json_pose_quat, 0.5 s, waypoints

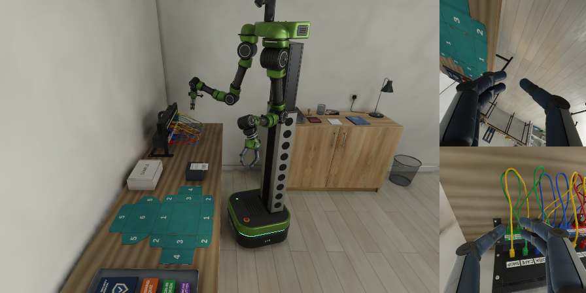R 459 -539 1021, 16 10 -98, 15 98 13, 22, tips 0 -20 146, 12 19 147, -12 19 147. L 281 427 989, 33 34 -88, -94 6 -33, 22, tips 0 20 146, 12 -19 147, -12 -19 147. Base. Camera 699 1513 1706, -20 -86 -46, -97 23 -1
{"right": {"position": [0.459, -0.539, 1.021], "rotation": [0.076, 0.081, 0.992, 0.057], "gripper": 0.022, "thumb": [0.000, -0.020, 0.146], "index": [0.012, 0.019, 0.147], "middle": [-0.012, 0.019, 0.147]}, "left": {"position": [0.281, 0.427, 0.989], "rotation": [0.247, -0.685, 0.685, 0.005], "gripper": 0.022, "thumb": [0.000, 0.020, 0.146], "index": [0.012, -0.019, 0.147], "middle": [-0.012, -0.019, 0.147]}, "base": [0.000, 0.000, 0.000]}

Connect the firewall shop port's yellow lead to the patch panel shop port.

{"right": {"position": [0.359, -0.509, 1.019], "rotation": [0.074, 0.081, 0.992, 0.058], "index": [0.012, 0.020, 0.147]}, "left": {"rotation": [0.247, -0.685, 0.685, 0.004]}}
